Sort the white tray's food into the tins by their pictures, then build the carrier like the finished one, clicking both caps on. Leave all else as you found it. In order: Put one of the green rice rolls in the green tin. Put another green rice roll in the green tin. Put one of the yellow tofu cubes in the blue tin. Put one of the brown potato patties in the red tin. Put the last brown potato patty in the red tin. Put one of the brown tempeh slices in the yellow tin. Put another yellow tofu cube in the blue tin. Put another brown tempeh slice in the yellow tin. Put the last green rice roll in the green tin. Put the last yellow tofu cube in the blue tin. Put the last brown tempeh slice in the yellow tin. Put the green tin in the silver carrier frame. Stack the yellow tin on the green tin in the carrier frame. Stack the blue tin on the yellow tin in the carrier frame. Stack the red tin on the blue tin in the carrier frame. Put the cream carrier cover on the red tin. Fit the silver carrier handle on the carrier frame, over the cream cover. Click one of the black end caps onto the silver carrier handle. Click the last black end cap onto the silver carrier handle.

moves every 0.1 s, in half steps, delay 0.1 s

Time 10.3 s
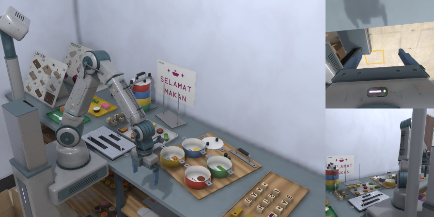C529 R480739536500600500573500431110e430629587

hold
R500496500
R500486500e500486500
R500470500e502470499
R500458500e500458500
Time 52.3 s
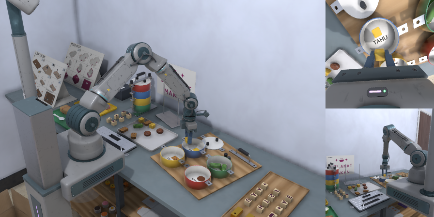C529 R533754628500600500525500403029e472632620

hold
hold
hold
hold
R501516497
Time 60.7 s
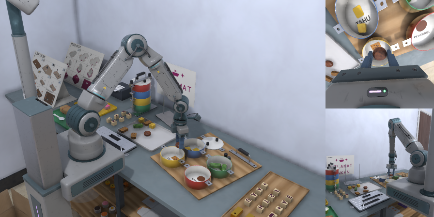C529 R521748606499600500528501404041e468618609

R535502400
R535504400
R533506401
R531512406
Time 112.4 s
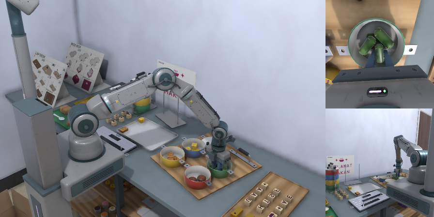C529 R564769585500600500564500423023e500651595

hold
R500496500
R498474501
R496448502
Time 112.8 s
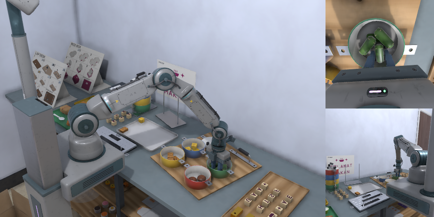C529 R564769585500600500564500423028e500651595

R492426511
R482420524500496500500
R462436551500488500500
R443462573500482500500
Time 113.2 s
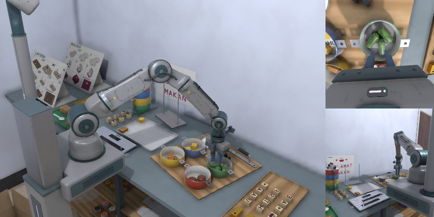C529 R562755587500600500564500424028e494640596

R434482586500474500500
R432492587498468501500
R432498587499464503500e458476542
R433500589501464502500e459480539
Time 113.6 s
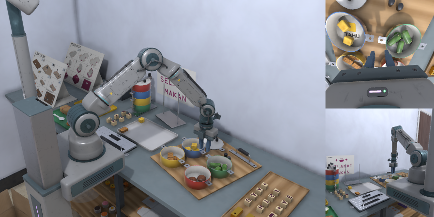C529 R549749604501600500577499437028e484630603

R433500589500466500500
R432500587500466500500
R432500587500464500500
R432500587500464500500
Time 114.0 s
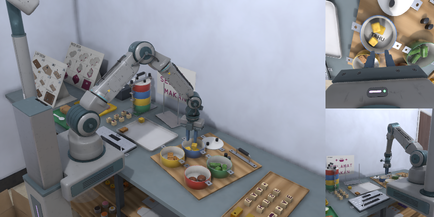C529 R534749623500600500591500460028e475626611

R432500587500464500500
R432500587501466502500
R432500587501466502500e460498536
R432500587500464500500
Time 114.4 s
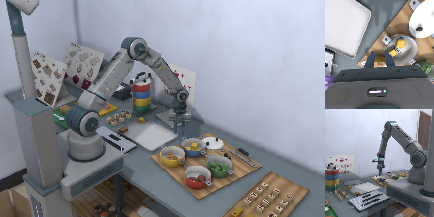C529 R520749642500600500599500485028e467624618

R432500587500464500500
R433500589500466500500
R434500586500466500500
R432500587500464500500
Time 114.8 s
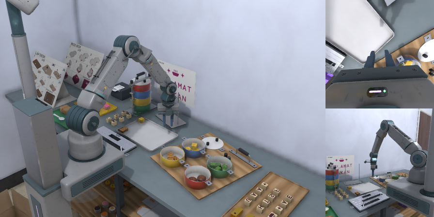C529 R505749661500600500599500512028e458625626

R432500587500464500500
R433500589500466500500
R432502587500466500500
R432506587500464500500e466526536
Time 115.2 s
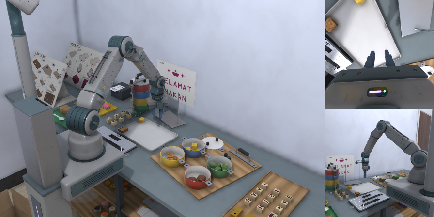C529 R491749680500600500593500538028e450628633

R434510586500466500500e467532538
R434516586501468502500e469538539
R442526578503474501500
R449538566502482499500
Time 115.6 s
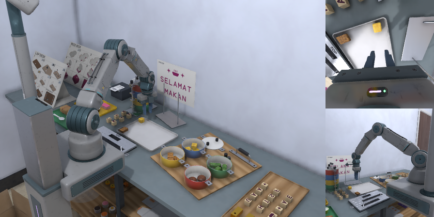C529 R476751699500600499580500560028e443635641

R466542545500490500500
R482540524
R494524507
R498506501502500499500
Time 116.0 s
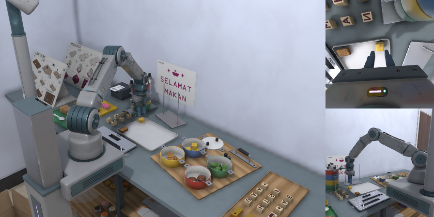C529 R468760709500600499574501567028e441645648

hold
hold
hold
hold
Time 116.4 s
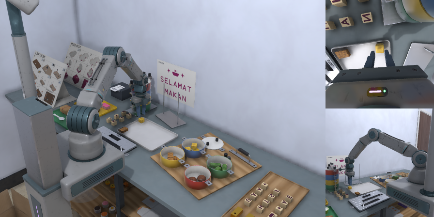C529 R468761710500600500574500567028e440645648

hold
R500522500500502500512
R499544503500504500500
R499552503
R500544500
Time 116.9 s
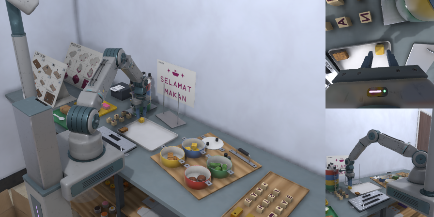C529 R468765710500600500575500566040e441648649

R502524499
R500508500
R500500500
hold
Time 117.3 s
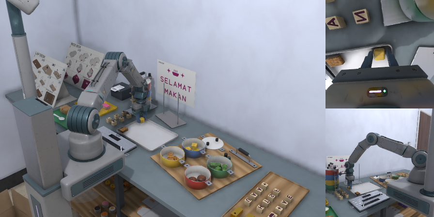C529 R468771710500600500575500566040e441653651

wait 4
R502498499
hold
hold
hold
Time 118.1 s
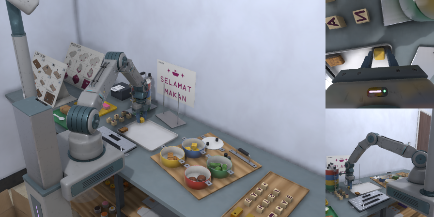C529 R468771710500600500575500566040e442652651

R500500500500500500491
hold
hold
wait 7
R499500498500500500497
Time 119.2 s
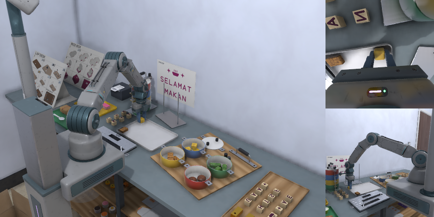C529 R468771710500600500575500566031e442652651

hold
hold
hold
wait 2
R500474500
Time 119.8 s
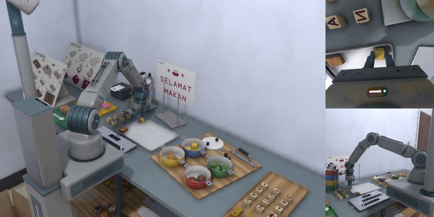C529 R468771710500600500575500566028e442652651

R502444499
R513422485
R528416469
R547428449
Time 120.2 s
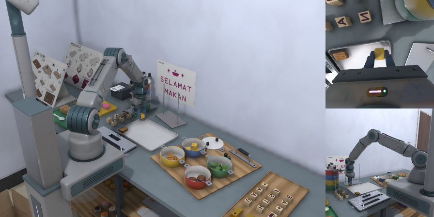C529 R469761709500600500575500566028e441645648

R563448431
R572468422e535456457
R575480419498498501500e538466458
R574490417e542474458
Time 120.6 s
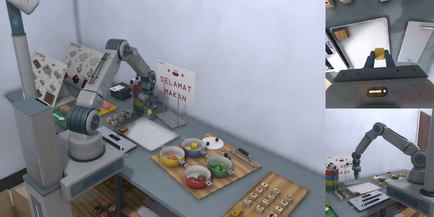C529 R481749695500600500575500566028e447632638

R576494418500498500500e545478459
R577498415e545484459
R576500416500498500500e547488458
R576502416e547492458
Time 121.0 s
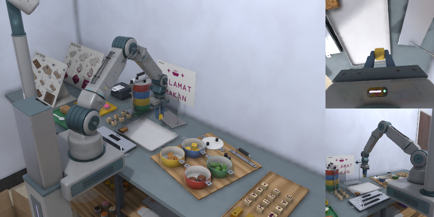C529 R498747677500600500574500567028e457627629

R576500418500498500500
R576498418
R576498416
R576500416500498500500
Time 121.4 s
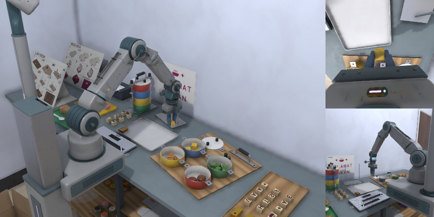C529 R514748659500600500573500568028e467626619

R576502416
R576504416
R575504419499498498500
R570510423e539518464
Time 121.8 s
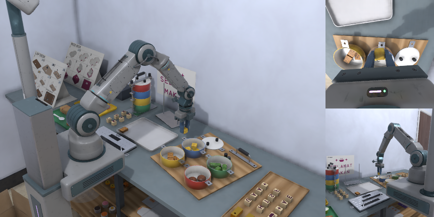C529 R531748641500600500573500569028e478627608

R562516429e537522470
R546524448e532524478
R530526466500500500500
R513518485
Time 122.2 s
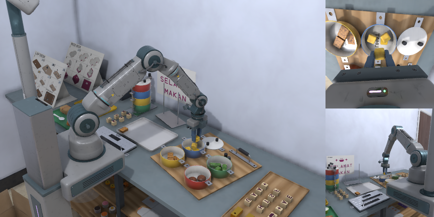C529 R544751626500600500572500569028e486631601

hold
hold
hold
hold
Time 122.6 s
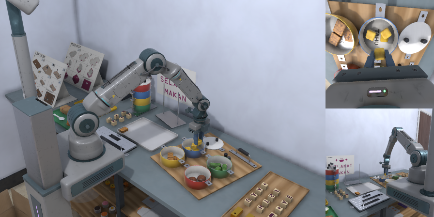C529 R545754624500600500572500569028e487633601

hold
hold
R500516500
R499534503
R499550503
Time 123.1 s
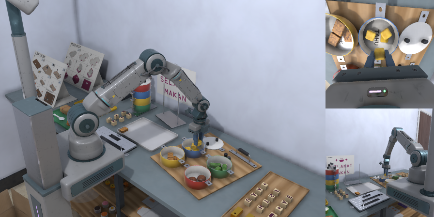C529 R545756624500600500572500569028e488634601

R499556503
R500550500
R500536500
R500518500
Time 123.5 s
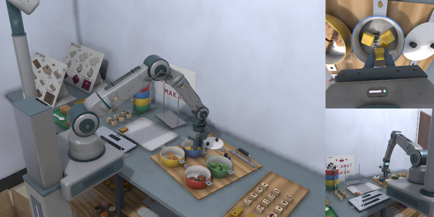C529 R545767624500600500572500569028e492641603

R500506500
hold
hold
hold
R500498500500500500506
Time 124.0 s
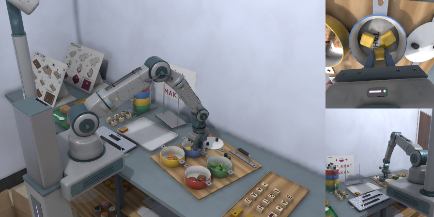C529 R545768624500600500572500569028e492643603

hold
hold
hold
R500496500
R500476500
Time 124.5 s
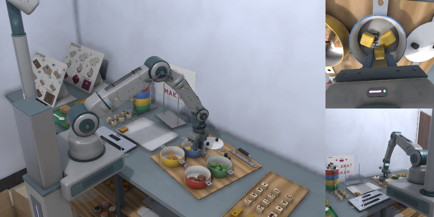C529 R545768624500600500572500569034e492642603

R496450502
R487426506500502500500
R472420515500506500500
R448440531500516500500
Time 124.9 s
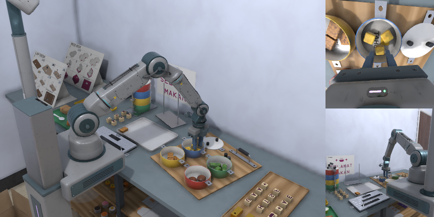C529 R544759625500600500572500569034e489635602

R424466544498526501500
R415484549498532501500e440466546
R416492548500536500500e442474545
R418496547500536500500e446478541
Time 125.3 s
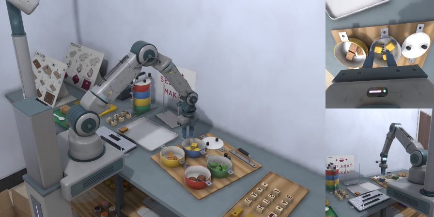C529 R530749633500600500583500556034e477625608

R418498547501536502500e447482538
R416500548501536502500
R418500547500538500500
R418500547500538500500
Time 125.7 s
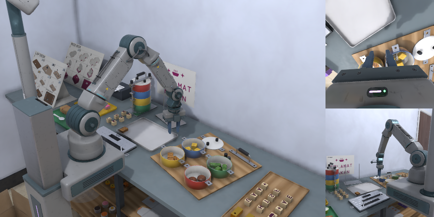C529 R512749644500600500595500531034e465621616

R418500547500536500500
R416500548500536500500
R416500548500536500500
R418500547501536502500
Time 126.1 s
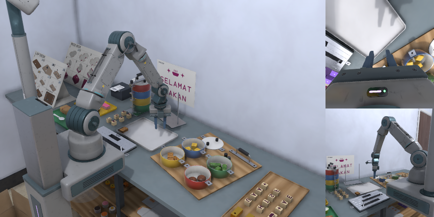C529 R494749654501600500600499503034e452619624

R418500547501538502500
R418500547500538500500e428502531
R416502548500536500500e427506532
R416504548500536500500
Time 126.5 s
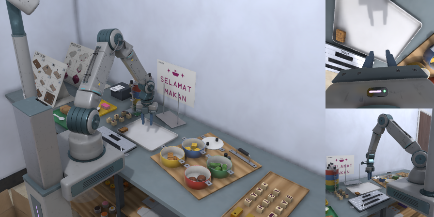C529 R476749664500600500597500475034e438618630

R418506547501536502500
R418510547501536502500
R420516546500536500500
R424528544500532500500
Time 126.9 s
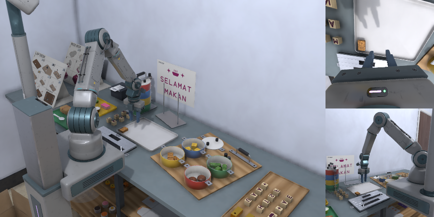C529 R458750674500600500586500450034e423621635

R432538538500524500500
R455542526500514500500
R475538514501506502500
R491524504501502502500
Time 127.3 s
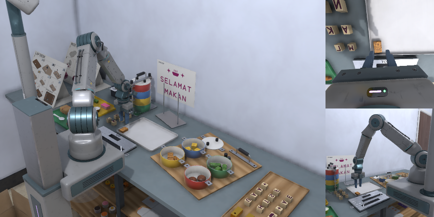C529 R444758683501600500576499435034e413628641

hold
hold
hold
hold
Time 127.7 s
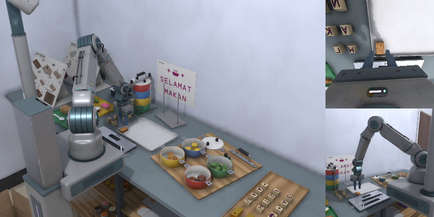C529 R443761683500600500575500434034e413630643

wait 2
R502516499500498500506
R504532498
R504540498
R502534499
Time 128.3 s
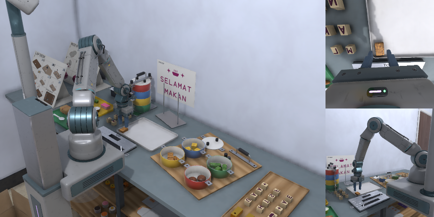C529 R443764683500600500576500434040e414632644

R500520500
hold
R499500498
hold
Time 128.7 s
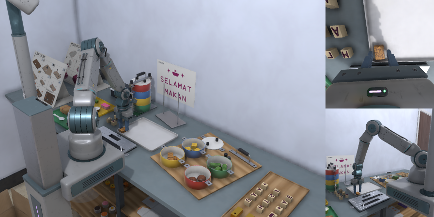C529 R443769683500600500576500435040e416635646

hold
hold
R500500500500498500491
hold
hold
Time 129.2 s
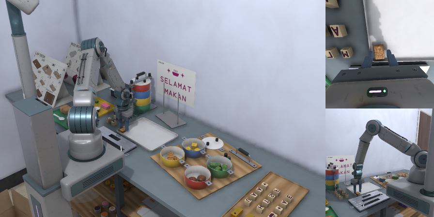C529 R443769683500600500576500435035e416635646

hold
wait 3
R500500500500500500497
hold
hold
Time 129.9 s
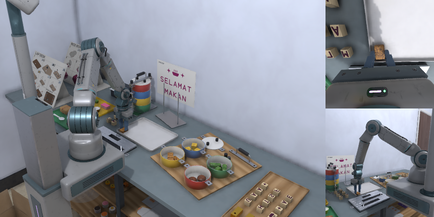C529 R443769683500600500576500435029e416635646

hold
hold
R502474499e484484490
R503446496500502500500e478464477
R515424484500506500500
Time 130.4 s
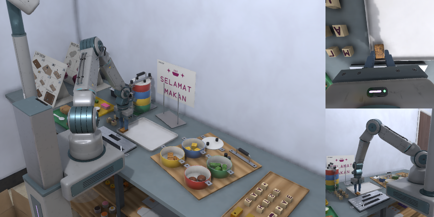C529 R444765683500600500576500435028e415634646

R534420469500512500500
R555434448500520500500
R570454432500526500500
R580474425500530500500
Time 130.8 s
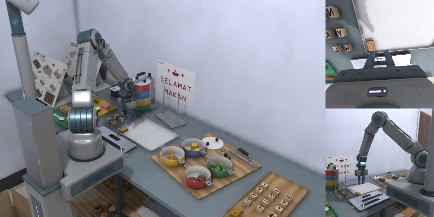C529 R452750674500600500568500427028e415622637

R581486423498532501500
R583494422498532501500
R582498420500530500500e548492484
R582498420499530498500e548496484
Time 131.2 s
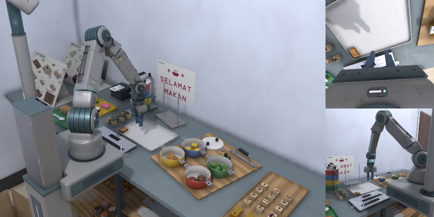C529 R470748658500600500549500413028e426617631

R581498423499530498500e553498482
R583500422500530500500e558500482
R583500422500530500500
R582500420500530500500
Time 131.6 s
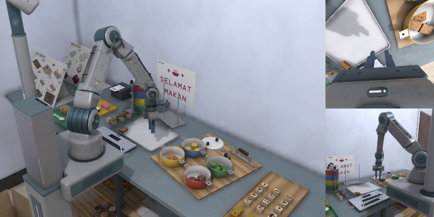C529 R487747640500600500528500404028e438616627

R581500423500532500500
R583502422500530500500
R581502423499530498500
R575506425499526498500
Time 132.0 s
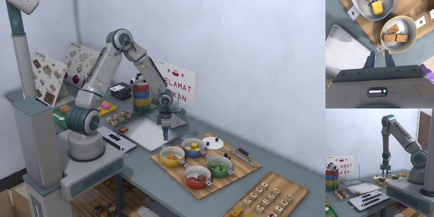C529 R505748623500600500506500400028e451617622

R570510432500520500500e554524488
R553516449500512500500e547526491
R536520468500506500500
R517512483
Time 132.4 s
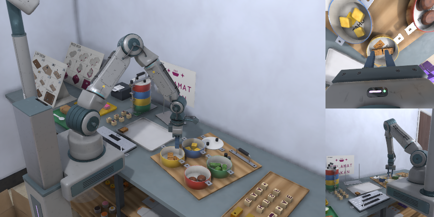C529 R518750610500600500492500400028e463622619

hold
R500500500
hold
hold
